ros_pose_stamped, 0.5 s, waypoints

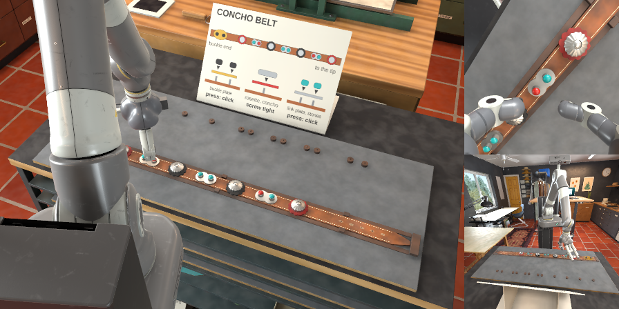R 503 50 83, 3 0 -100, 95 31 3, 40, tips 0 -33 158, 30 124 157, 0 30 160, -30 125 157. Base. Camera -344 -231 958, 69 5 -73, 7 -100 1
pose: {position: {x: 0.5029, y: 0.0496, z: 0.0827}, orientation: {x: 0.588, y: 0.809, z: 0.012, w: 0.013}}
gripper: {position: 0.0397}
thumb: {thumb_x: 0.0000, thumb_y: -0.0327, thumb_z: 0.1578}
index: {index_x: 0.0303, index_y: 0.1244, index_z: 0.1573}
middle: {middle_x: 0.0000, middle_y: 0.0303, middle_z: 0.1602}
ring: {ring_x: -0.0303, ring_y: 0.1245, ring_z: 0.1572}
base: {forward: 0.0000, left: 0.0000, turn_left: 0.000}

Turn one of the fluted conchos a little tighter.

pose: {position: {x: 0.5288, y: 0.1322, z: 0.0548}, orientation: {x: 0.532, y: 0.847, z: 0.016, w: 0.010}}
gripper: {position: 0.0396}
thumb: {thumb_x: 0.0000, thumb_y: -0.0322, thumb_z: 0.1578}
index: {index_x: 0.0303, index_y: 0.1237, index_z: 0.1576}
middle: {middle_x: 0.0000, middle_y: 0.0302, middle_z: 0.1603}
ring: {ring_x: -0.0303, ring_y: 0.1238, ring_z: 0.1574}
